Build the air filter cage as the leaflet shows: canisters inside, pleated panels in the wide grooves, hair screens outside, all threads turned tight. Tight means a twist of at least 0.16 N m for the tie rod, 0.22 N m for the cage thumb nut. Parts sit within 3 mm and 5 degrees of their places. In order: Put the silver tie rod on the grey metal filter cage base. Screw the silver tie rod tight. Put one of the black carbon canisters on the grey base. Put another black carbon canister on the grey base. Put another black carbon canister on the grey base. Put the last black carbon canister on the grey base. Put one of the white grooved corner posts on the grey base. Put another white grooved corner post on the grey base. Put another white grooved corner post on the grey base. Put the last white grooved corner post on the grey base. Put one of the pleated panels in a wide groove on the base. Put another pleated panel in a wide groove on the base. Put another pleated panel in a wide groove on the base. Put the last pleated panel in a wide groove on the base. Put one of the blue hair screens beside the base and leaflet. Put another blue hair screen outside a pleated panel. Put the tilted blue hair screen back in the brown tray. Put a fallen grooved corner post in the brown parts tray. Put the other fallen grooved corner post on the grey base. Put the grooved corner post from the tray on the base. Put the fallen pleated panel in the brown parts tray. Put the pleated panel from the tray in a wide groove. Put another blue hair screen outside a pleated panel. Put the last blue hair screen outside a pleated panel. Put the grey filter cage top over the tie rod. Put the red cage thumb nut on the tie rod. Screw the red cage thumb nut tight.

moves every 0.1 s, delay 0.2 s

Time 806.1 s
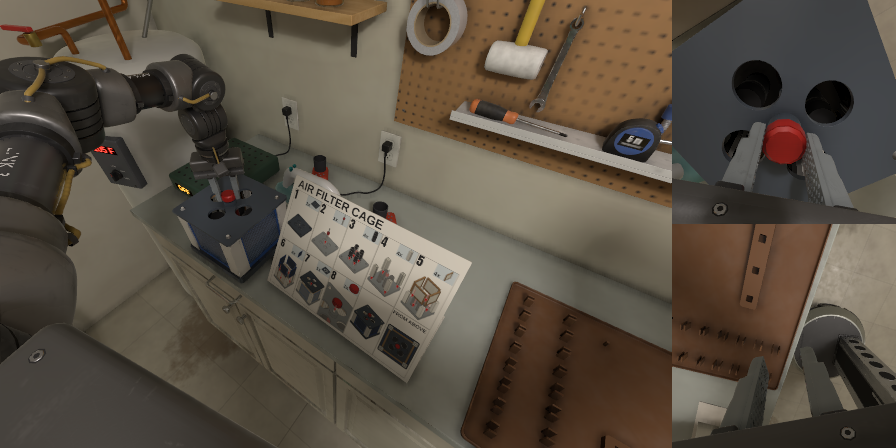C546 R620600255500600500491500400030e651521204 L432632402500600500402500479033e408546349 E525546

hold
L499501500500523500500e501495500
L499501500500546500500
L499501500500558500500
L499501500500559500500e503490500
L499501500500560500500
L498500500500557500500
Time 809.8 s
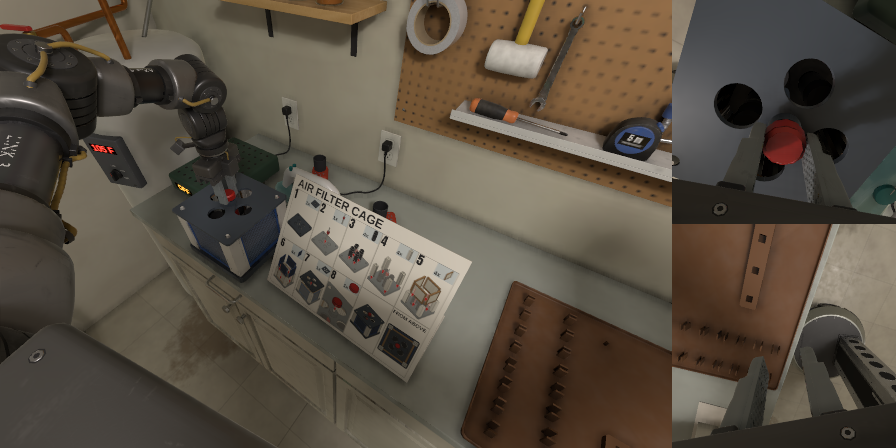C546 R620600255500600500491500400030e651521204 L432632402500600499537500593033e409541349 E525546

hold
hold
L499500501500509500500
L499500501500516500500
L499500501500519500500
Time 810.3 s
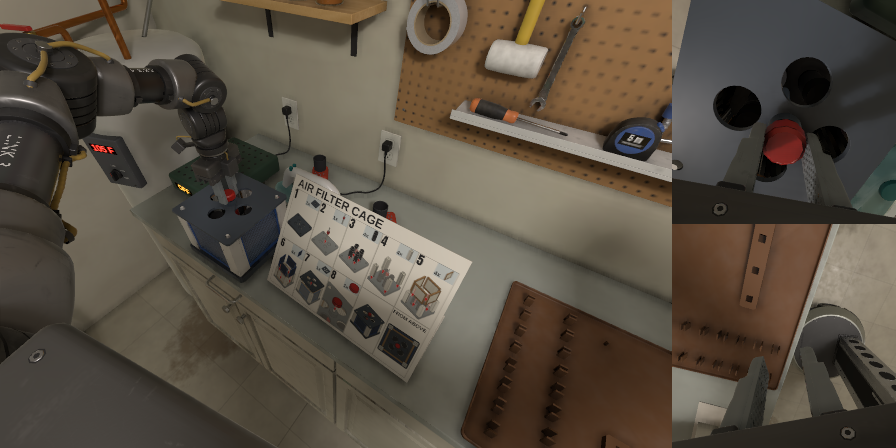C546 R620600255500600500491500400030e651521204 L432632401500600499543500590033e409540349 E525546

L499500501500520500500e499503500
L499500502500520500500
L499500502500520500500
L499500502500520500500
L499500502501519500500
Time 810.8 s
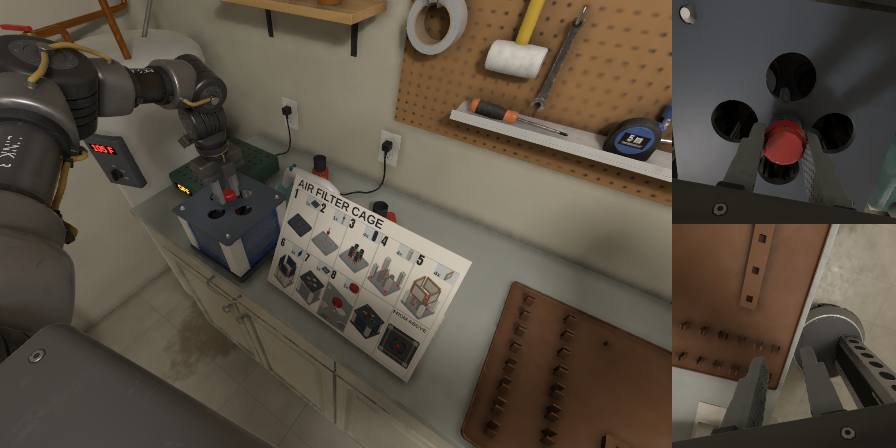C546 R620600255500600500491500400030e651521204 L432632402500600499569500572033e409541349 E525546

L499500502501514500500
hold
hold
hold
L499500500500500500500
